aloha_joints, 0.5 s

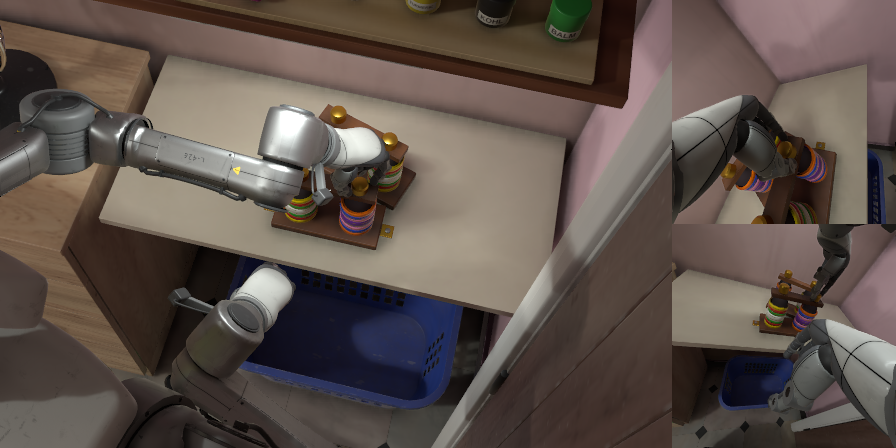R joints 12 32 -68 141 -15 -99 90, 383 -84 103, 6 26 -96, 98 -21 0, 44, tips 12 9 134, 16 92 135, 7 47 80, -11 43 71. L joints 58 14 -67 93 30 -70 52, 622 -157 149, 2 -1 -100, -81 59 -2, 18, tips 15 -26 134, 16 -75 135, 7 -47 80, -11 -44 72. Torso joints 861. Base. Camera 12 -385 1287, 41 18 -89, 44 -90 2
[1.021, 0.241, -1.174, 1.629, 0.520, -1.224, 0.899, 0.18, 0.015, -0.026, 0.134, 0.016, -0.075, 0.135, 0.007, -0.047, 0.080, -0.011, -0.044, 0.072, 0.202, 0.566, -1.189, 2.464, -0.264, -1.725, 1.565, 0.42, 0.012, 0.009, 0.134, 0.016, 0.092, 0.135, 0.007, 0.047, 0.080, -0.011, 0.043, 0.071, 0.861, 0.000, 0.000, 0.000]

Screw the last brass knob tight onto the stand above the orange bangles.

[1.009, 0.214, -1.167, 1.618, 0.462, -1.290, 0.990, 0.14, 0.016, -0.029, 0.134, 0.016, -0.071, 0.135, 0.007, -0.047, 0.080, -0.011, -0.044, 0.072, 0.202, 0.566, -1.188, 2.463, -0.263, -1.724, 1.565, 0.42, 0.012, 0.010, 0.134, 0.016, 0.092, 0.135, 0.007, 0.047, 0.080, -0.011, 0.043, 0.071, 0.861, 0.000, 0.000, 0.000]
